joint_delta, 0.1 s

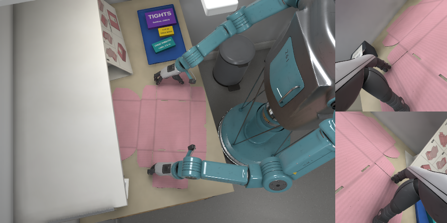R joints 38 16 -46 84 7 -73 50, 547 -133 16, -4 0 -100, 99 -12 -4, 96, tips 15 -12 123, 21 106 124, 4 108 125. L joints 37 23 -23 70 27 -59 6, 594 280 17, -4 1 -100, -99 11 4, 96, tips 15 12 123, 21 -106 124, 4 -107 125. Torso joints 349. Base. Camera 571 438 1135, 0 -35 -94, -100 7 -2

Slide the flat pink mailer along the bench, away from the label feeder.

R479523499542516496486500t500500500i500500500m500497501 L437521513601472463558500i500500500m500501500 B500500500
